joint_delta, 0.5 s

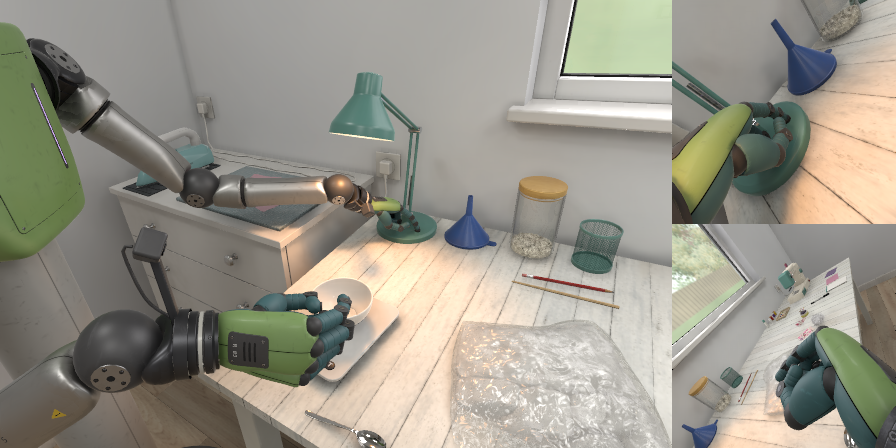R joints -10 19 6 127 22 -37 78, 525 -248 1017, 69 68 -26, 71 -70 6, 0, tips 22 44 81, 17 51 122, 6 44 75, -10 40 67, -22 38 60. L joints 33 12 -16 57 -9 -42 37, 730 290 771, 24 7 -97, -92 -29 -25, 0, tips 33 -78 95, 29 -106 123, 5 -41 64, -10 -38 58, -22 -38 55. Camera 502 -595 1306, 7 88 -48, 99 -12 -7

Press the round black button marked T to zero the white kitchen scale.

R496562418467445544391500t500500500i497500500m500500500r500500500l500500501 L412521514734475392506500t500500500i500496498m500500500r500500500l500500500
